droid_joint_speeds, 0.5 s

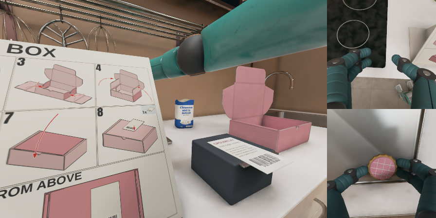R joints 90 43 -81 36 -81 83 122, 631 -317 922, 0 2 -100, 36 93 2, 50, tips 0 -33 136, 12 34 139, -12 35 139. L joints 132 111 -121 130 -93 45 -63, 441 329 1080, 61 -23 -76, -34 -94 1, 38, tips 0 28 145, 12 -27 146, -12 -27 147. Torso joints 481. Base. Head -46 8. Camera 171 -66 1097, 69 -71 -14, -72 -70 0

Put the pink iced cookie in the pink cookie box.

[0.15, 0.05, 0.01, 0.01, 0.02, 0.18, 0.00, 0.64, 0.000, 0.001, -0.002, 0.000, -0.001, -0.002, 0.000, -0.003, -0.002, -0.01, -0.01, -0.01, 0.00, 0.00, -0.01, 0.00, 0.70, 0.000, 0.000, 0.000, 0.000, 0.000, 0.000, 0.000, 0.000, 0.000, 0.002, 0.000, 0.000, 0.000, 0.00, 0.00]
